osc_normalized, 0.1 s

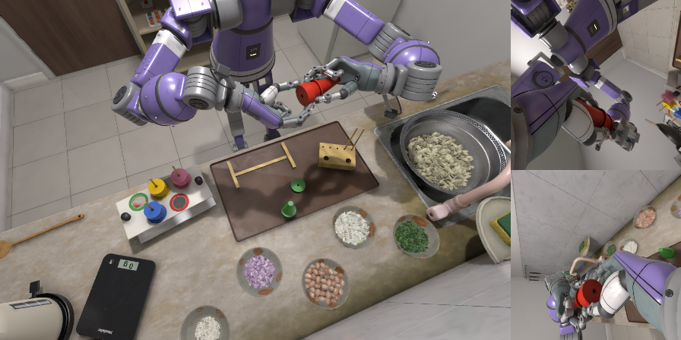R 467 -28 397, -17 99 0, 84 15 -53, 40, tips 10 17 124, 24 73 126, 6 72 125, -10 43 56. L 460 4 400, 12 -99 1, 98 12 13, 31, tips 22 -23 124, 23 -70 125, 5 -68 125, -10 -43 56. Base. Camera 814 -256 855, -42 13 -90, 34 94 -2

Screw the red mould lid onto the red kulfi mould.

[0.000, 0.000, 0.000, 0.001, -0.010, 0.000, 0.47, -0.004, -0.035, 0.026, 0.004, 0.023, 0.010, 0.001, 0.019, 0.012, 0.000, 0.000, 0.000, 0.002, 0.001, -0.002, -0.002, -0.006, 0.001, 0.67, -0.007, 0.001, 0.000, 0.000, 0.000, 0.000, 0.000, 0.000, 0.000, 0.000, 0.000, 0.000, 0.000, 0.000, 0.000]
